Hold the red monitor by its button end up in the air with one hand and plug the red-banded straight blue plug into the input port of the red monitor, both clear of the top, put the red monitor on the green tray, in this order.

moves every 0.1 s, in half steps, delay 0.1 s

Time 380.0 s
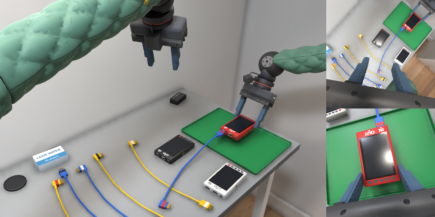C532 R572666492465586464429500570072e685571438 L501585431510593536596501471050e432560305

hold
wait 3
R501504496
R499512494 Le507502512
R499516494
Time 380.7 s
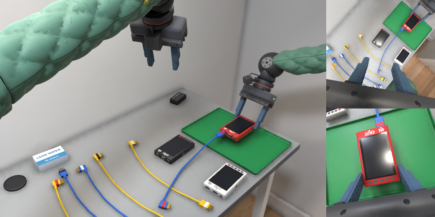C532 R572668492465586464429500570072e685571439 L501585431510593536596501471050e432560304

R499514497 L498496496
R501512496
R501508496e471492512
R501504496e468488513
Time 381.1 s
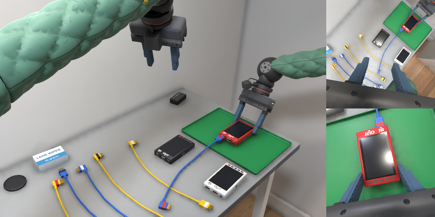C532 R572672492465586464429500570072e683571440 L501585431510593536596501471050e432559304

R501500498e469486511 L501496496
hold
hold
hold
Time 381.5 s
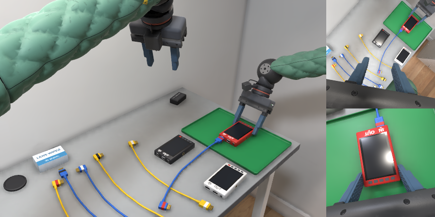C532 R572673492465586464429500570072e682569440 L501585430510593536596501471050e432559304

R501498496500500500527
hold
hold
hold
R501494498
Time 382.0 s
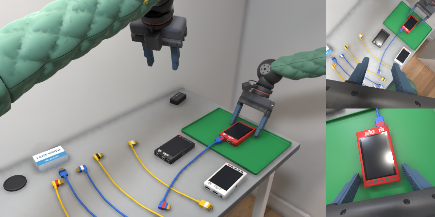C532 R572673492465586464429500570099e682569440 L501585431510593536596501471050e432559304

R501482498
R502464497
R502442497
R506426499
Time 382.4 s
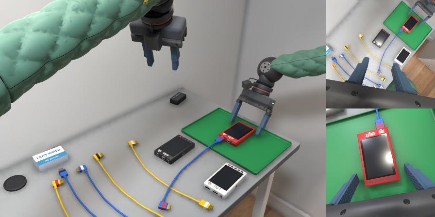C532 R572670492464586464429500570099e683569439 L501585431510593536596501471050e432559304

R508418503
R508418505
R508426505
R507440504
